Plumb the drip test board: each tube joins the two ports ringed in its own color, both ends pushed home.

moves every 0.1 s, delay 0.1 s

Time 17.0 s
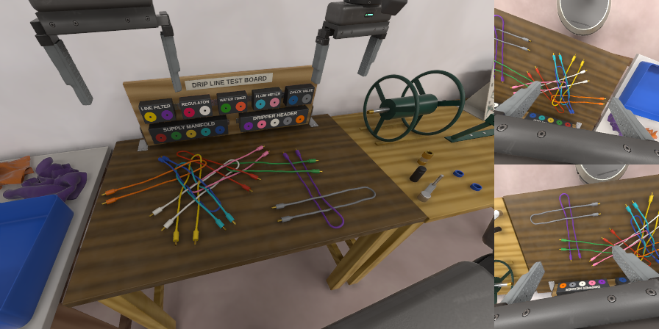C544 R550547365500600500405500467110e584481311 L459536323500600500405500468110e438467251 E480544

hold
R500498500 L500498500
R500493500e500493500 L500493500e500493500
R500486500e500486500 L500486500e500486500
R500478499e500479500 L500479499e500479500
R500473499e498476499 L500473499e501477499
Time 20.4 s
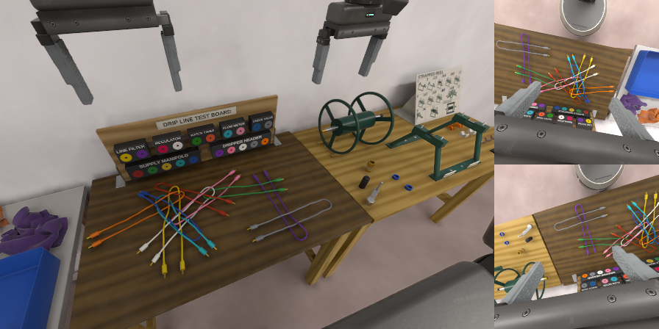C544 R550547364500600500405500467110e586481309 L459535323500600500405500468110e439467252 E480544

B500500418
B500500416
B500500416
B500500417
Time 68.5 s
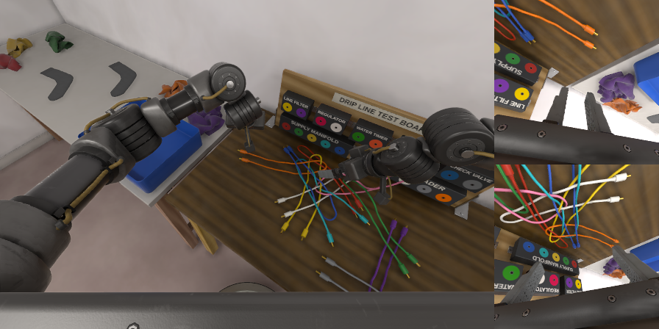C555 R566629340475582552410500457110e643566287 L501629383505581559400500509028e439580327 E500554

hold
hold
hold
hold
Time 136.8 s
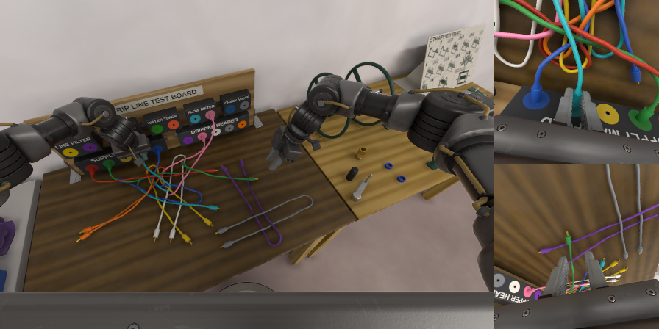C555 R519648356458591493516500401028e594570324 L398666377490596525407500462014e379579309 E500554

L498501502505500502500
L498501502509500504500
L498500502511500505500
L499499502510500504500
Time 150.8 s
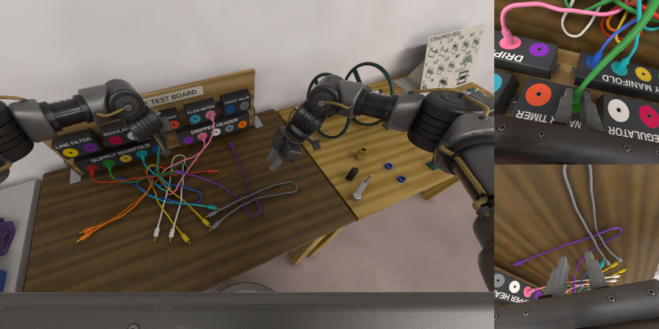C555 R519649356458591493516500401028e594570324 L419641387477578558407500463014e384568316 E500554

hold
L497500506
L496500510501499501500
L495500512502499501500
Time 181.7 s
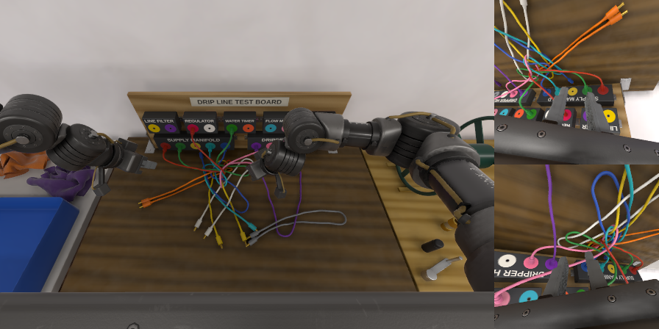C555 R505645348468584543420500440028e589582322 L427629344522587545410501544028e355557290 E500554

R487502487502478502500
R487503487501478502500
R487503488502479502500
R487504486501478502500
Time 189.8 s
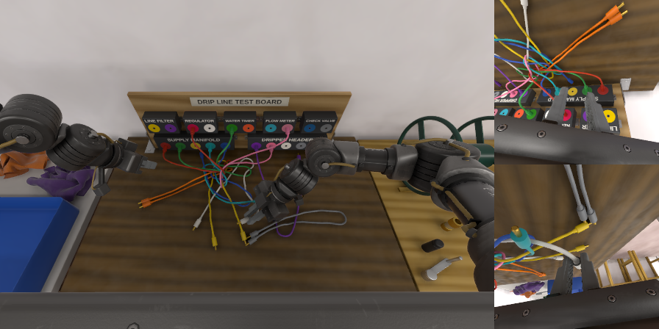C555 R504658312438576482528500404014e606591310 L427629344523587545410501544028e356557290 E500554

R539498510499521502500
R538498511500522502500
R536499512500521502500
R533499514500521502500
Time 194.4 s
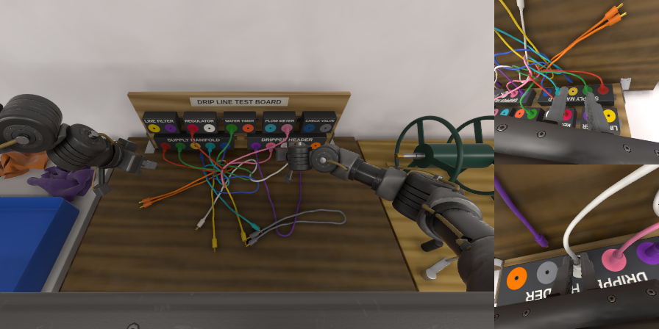C554 R540666385501572570400500501014e599608303 L427629345522587545410500544028e355557291 E500554

R500500506506500500500
R500499506501500500500
R500498507494500500500
R500499508496501501500
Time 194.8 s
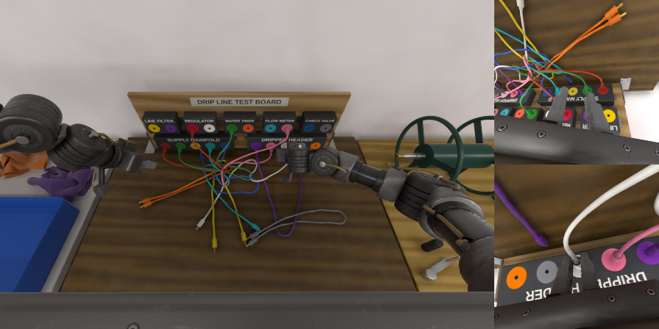C554 R540666385501571571400501500014e600607303 L427629345522587545410500544028e355557291 E500554

R500500509502500501500
R500500509505500500500
hold
hold
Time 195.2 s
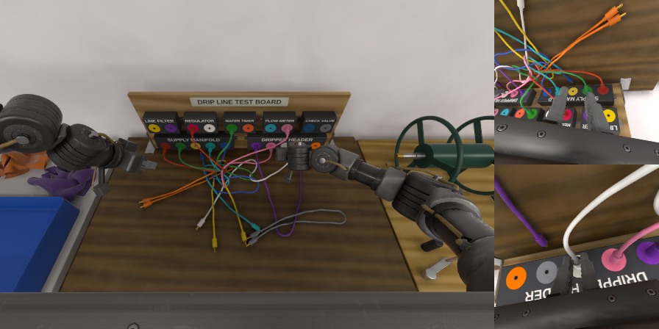C554 R540666386501571570400501501014e599608303 L427629345522587545410500544028e355557291 E500554

hold
hold
R500500511502500501500
R501500514503500501500
R501500517504500501500
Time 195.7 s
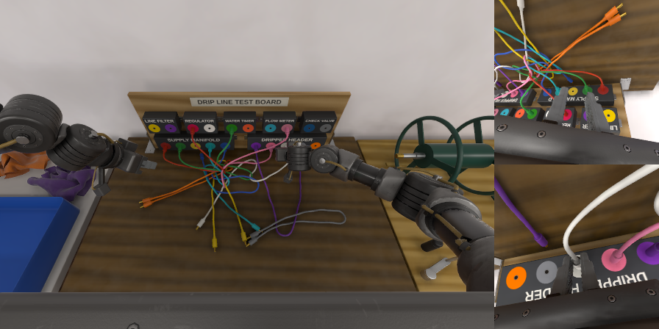C554 R540666387501571571400500501014e599608304 L427629345522587545410500544028e355557291 E500554

R501501519
hold
R501500514
hold
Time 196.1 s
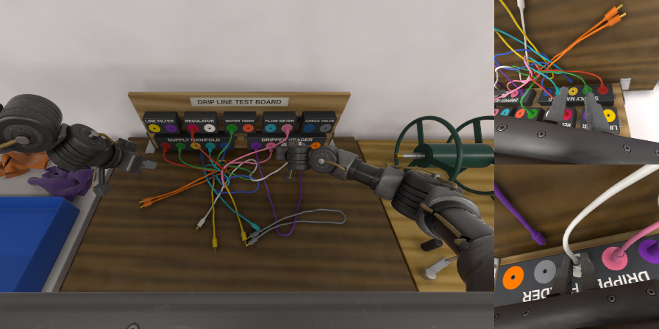C554 R540666388500570572400500500014e599607305 L427629345522586545410500544028e356557291 E500554

hold
R500500506
R500500499e504497500
R500500498502500500500
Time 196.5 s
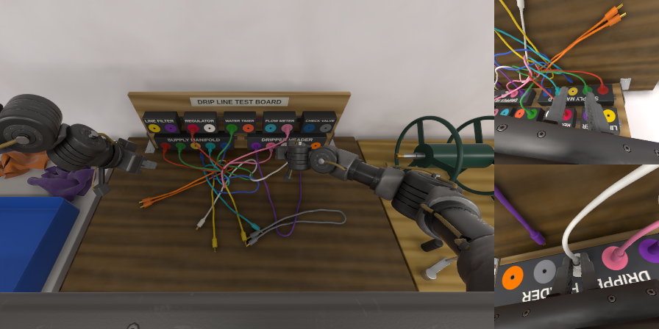C554 R540666388501569572400500501014e599607304 L427629345522587545410500544028e356557291 E500554

hold
R500500498
hold
hold
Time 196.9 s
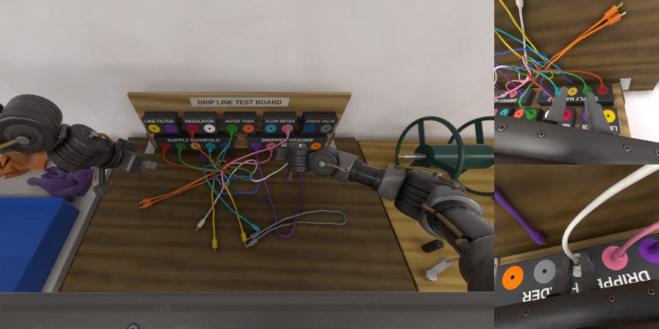C555 R540666387501568573400500501014e600607303 L427630344522587545410501544028e356557290 E500554

R500500500
hold
hold
hold
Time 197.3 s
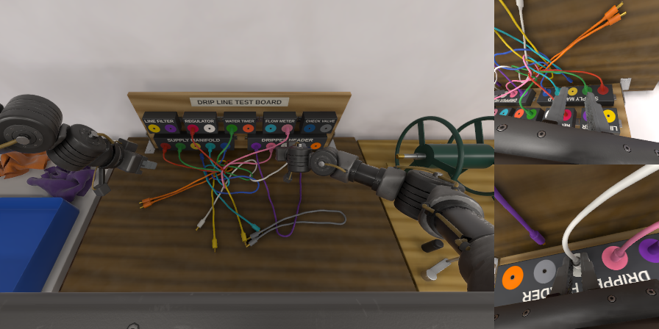C555 R540666387500568573400500501014e600607303 L427630344522587545410501544028e356557290 E500554

R500500500
hold
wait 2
R500500499500500500515 L504501498501504500500
R500499496 L509503496501509500500
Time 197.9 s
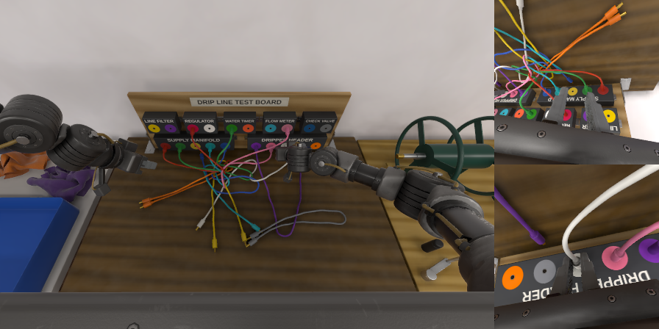C555 R540666387500568573400500501014e600607303 L427630344522587545410500544028e355557290 E500554

R500497488 L516505493501515500500
R500494478 L520506491502519499500
R501489466 L523506490502521498500
R501485457 L523507489502522498500
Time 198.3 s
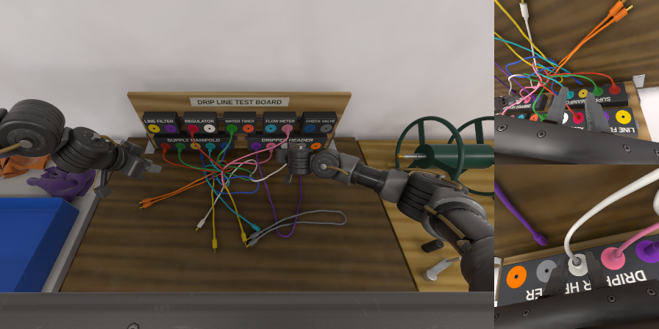C555 R540665382500568573400500501029e604608300 L433632342532586541421500562028e355560289 E500554

R500481454e520503484 L523507490502522498500
R499478455e517505483 L523508489501522498500
R499472459 L522507490501521498500
R498466463 L522507490501521498500
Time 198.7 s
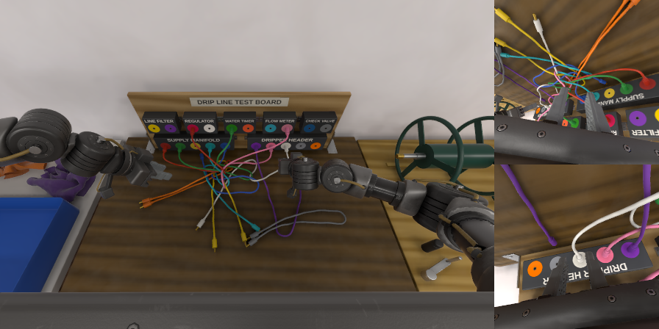C555 R540657364500568573400500501029e610610293 L442634338544584531442500582028e356563290 E500554

R498459471 L521507490501521498500
R499457478e462560444 L521507490501521498500
R501462484e457548453 L520507490501520498500
R501466488e462530470 L521507489501521498500
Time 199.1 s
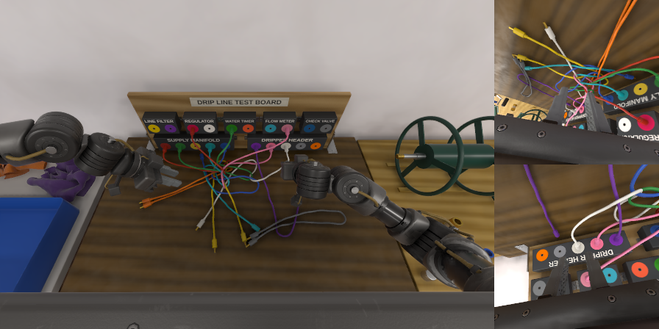C555 R539642354500569573400500500029e598630273 L450637334553582519467500594028e359566294 E500554

R501474492e472517485 L521507490500521498500
R501482495e483509494 L522507490500522498500
R501490498e492503499 L521507491500521498500
Re497500501 L522507490500522498500
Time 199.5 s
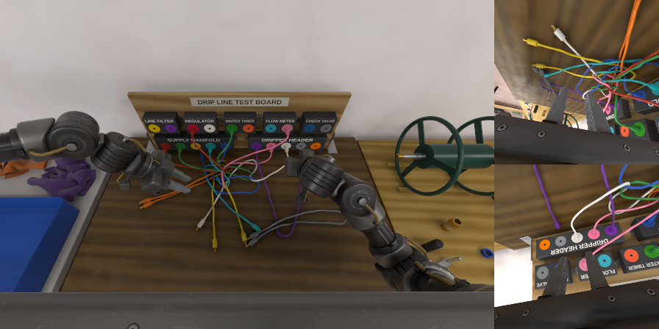C555 R539634350500569573400500500029e590635269 L457640330558581505491500600028e364567298 E500554

L522507490500521498500
L521507489499522498500e523501522
L521507489499522498500e526501523
L521507490499522498500e528501523
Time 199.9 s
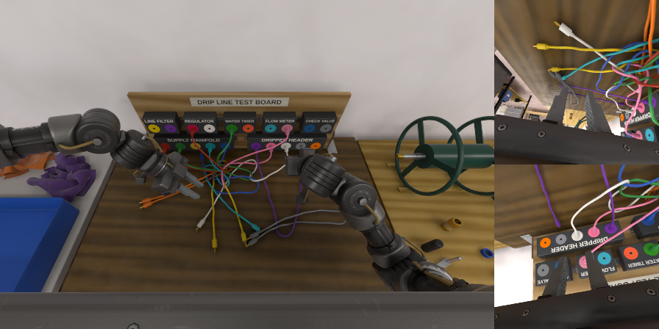C555 R539633350501569573400500501029e590635269 L465643326560579488520500598028e372569306 E500554

L521508490499521498500e529501522
L521508490499521498500
R500500499 L521507490499521498500
L521507490499522498500
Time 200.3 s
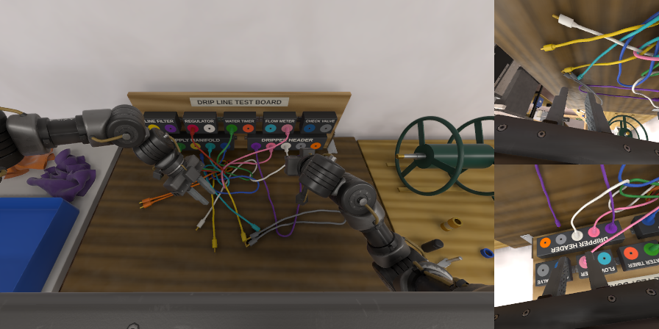C555 R539633350501568573400500501029e589635269 L473645322556577470547500588028e383569315 E500554

L520507490499522498500
L521507490499522498500
L520507490498521499500
L521507490498521499500
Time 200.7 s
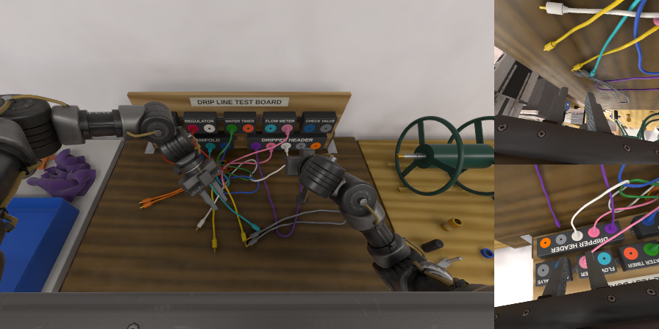C555 R539633350501568573400500501029e590635269 L482648318545575452573500568028e402569324 E500554

L520507491498521499500
L521508490499522499500
L521511489499522499500
L521517487498521499500
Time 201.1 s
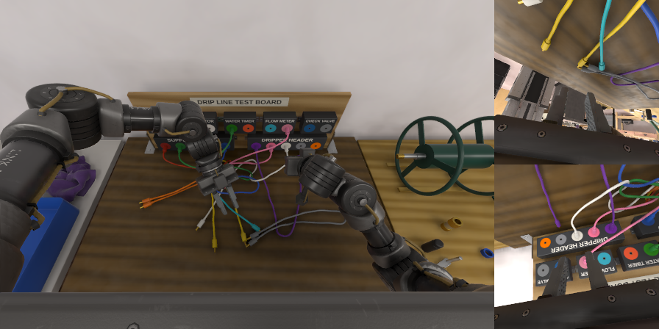C555 R539633350501568573400500501029e590635269 L489651315533573440588500548028e417569328 E500554

L517524487498516500500
L511530488499510500500
R500500500 L505528490
L501522492
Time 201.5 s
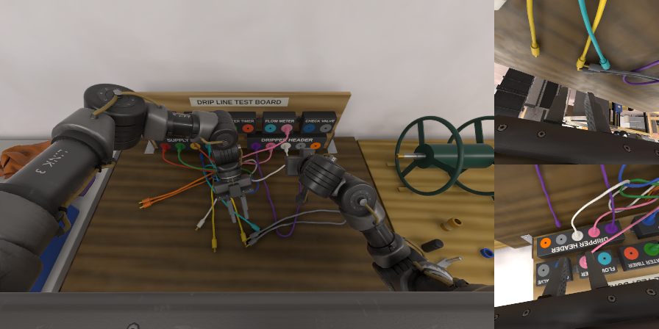C555 R539633350501568573400500501029e589635269 L495659310519572433596501527028e436572329 E500554

L500512496
hold
L501500500
hold
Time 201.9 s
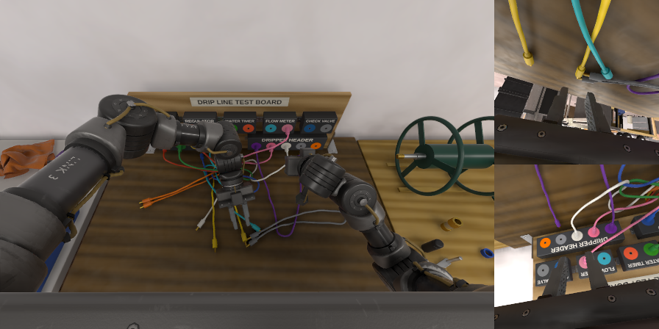C555 R540633350501568573400500501029e590635269 L496665308518572433596500526028e439576328 E500554

hold
L501511497500501500493
L502523495500502500500
L503530493500503500500
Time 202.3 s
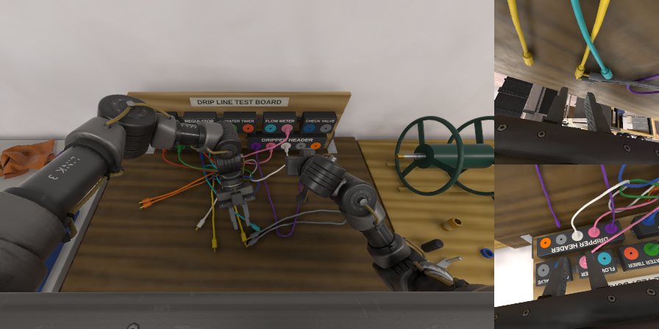C555 R540633350501568573400500501029e590635269 L496668307518572433597500526028e441579327 E500554

L502528495
L501523495
L500517497
hold
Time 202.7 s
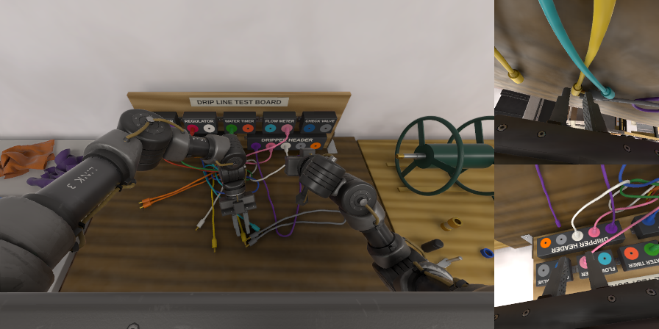C555 R539633350501568573400500501029e589635269 L497677305516572432597500524021e445584325 E500554

L500503500
hold
L500500500500500500479
hold
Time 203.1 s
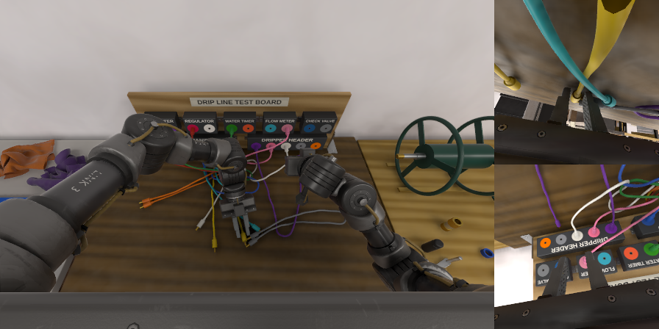C555 R539633350501568573400500501029e590635269 L497679305516572432597500524021e446585324 E500554

hold
hold
hold
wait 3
L502489501
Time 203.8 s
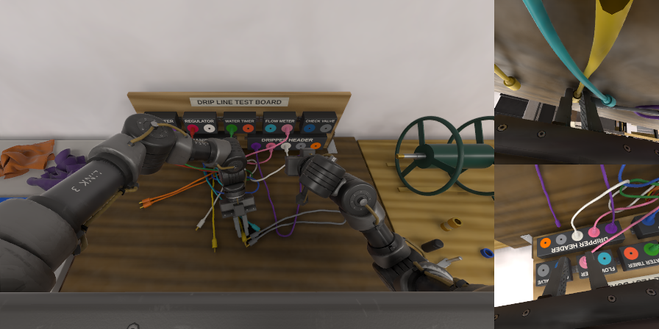C555 R540633350501568573400500501029e590635269 L497679305516572432597500524014e446585324 E500554

L503476504500498500500
L506461510501492500500
L506453515501486500500e464474511
L506453519501481501500
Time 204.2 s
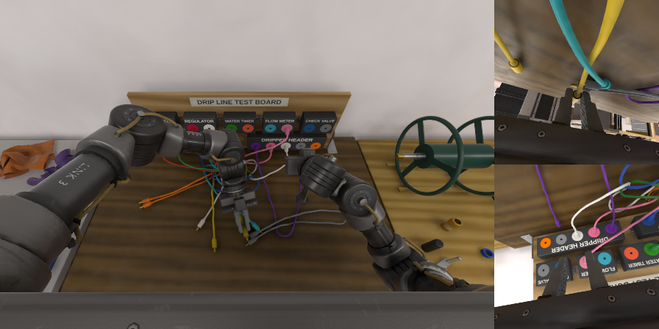C555 R539633350500568573400500501029e589635269 L499667308522573435595500532014e438578327 E500554

L505458520501479501500
L504464520501478501500
L502468520501478500500
L499471521501478500500
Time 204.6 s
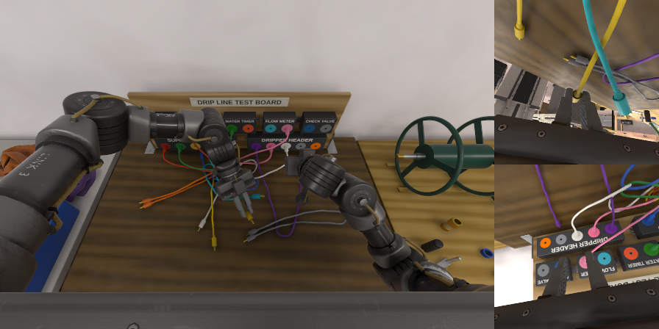C555 R540633350501568573400500501029e590635269 L500654315536574443584501554014e426574329 E500554

L495473521501478500500
L490476521500479500500
L487479521500479500500
L485481521500478500500
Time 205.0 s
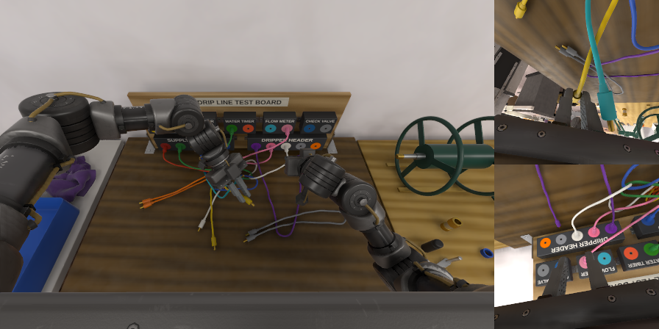C555 R540633350500568573400500501029e590635269 L498642324553574458562500579014e407572325 E500554

L485481521500478500500
L484481521500478500500
L484482521500478500500
L483485520500479500500e470496486
